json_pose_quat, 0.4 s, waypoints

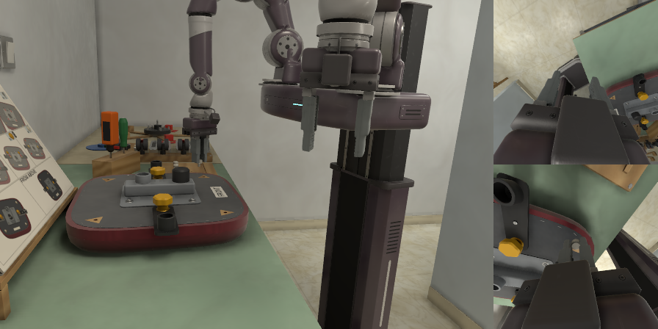R 291 -249 910, 1 -1 -100, -93 -36 0, 17. L 298 404 1073, 0 1 -100, 70 -71 0, 58. Base. Camera 606 806 1156, -40 -89 -23, -92 40 4
{"right": {"position": [0.291, -0.249, 0.910], "rotation": [0.001, 0.825, -0.565, 0.004], "gripper": 0.017}, "left": {"position": [0.298, 0.404, 1.073], "rotation": [0.003, -0.925, -0.381, -0.001], "gripper": 0.058}, "base": [0.000, 0.000, 0.000]}

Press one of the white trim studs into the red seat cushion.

{"right": {"position": [0.287, -0.216, 0.907], "rotation": [-0.001, 0.829, -0.560, 0.000], "gripper": 0.000}}
